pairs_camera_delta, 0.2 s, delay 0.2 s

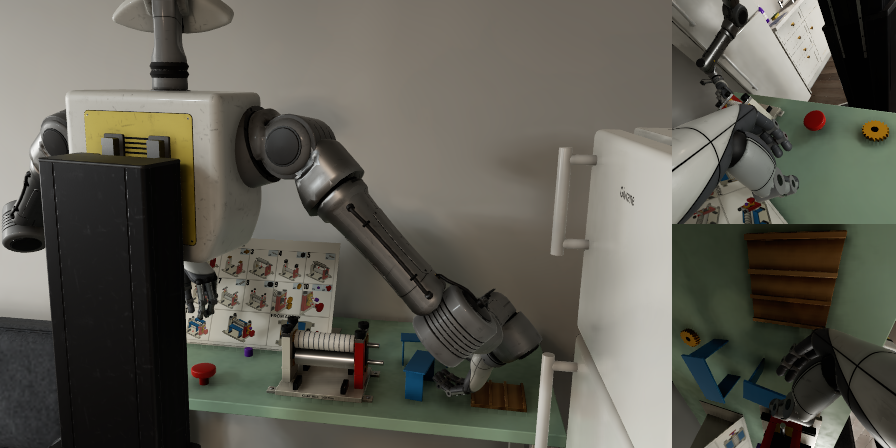R 244 317 1525, -69 -6 72, 10 98 18, 34, tips 14 26 134, 25 76 135, 7 75 136, -11 76 131. L -348 216 1682, -1 98 22, -74 -15 66, 36, tips 14 -25 134, 26 -77 136, 6 -77 135, -11 -43 71. Base. Camera 707, 1 -98 -21

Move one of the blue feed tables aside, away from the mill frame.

R: position x=-3 y=+4 z=+2 rotation rx=-0.2 ry=+0.6 rz=+0.3 grip=-1 thumb thumb_x=+0 thumb_y=+0 thumb_z=+0 index index_x=+1 index_y=+0 index_z=+0 middle middle_x=+0 middle_y=-1 middle_z=-1 ring ring_x=+0 ring_y=+0 ring_z=+0 | L: position x=+0 y=+0 z=+0 grip=+1 thumb thumb_x=+0 thumb_y=+0 thumb_z=+0 ring ring_x=+0 ring_y=-1 ring_z=-1 | base forward=+0 left=+0 turn_left=+0.0
